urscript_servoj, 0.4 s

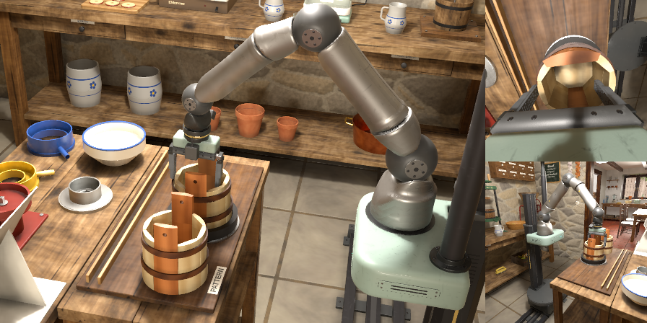R joints -10 35 -18 103 15 44 77, 560 -35 151, 2 0 -100, -100 5 -2, 110. Torso joints 501. Base. Camera 187 1356 1042, 15 -85 -50, -98 -20 4
servoj([-0.1782, 0.6047, -0.3203, 1.7961, 0.2614, 0.7607, 1.3454])
rq_move(0)
set_torso([0.501])
set_base([0.000, 0.000, 0.0000])

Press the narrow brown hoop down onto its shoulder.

servoj([-0.1826, 0.5641, -0.3304, 1.7823, 0.2399, 0.8372, 1.3418])
set_base([0.000, 0.000, 0.0003])
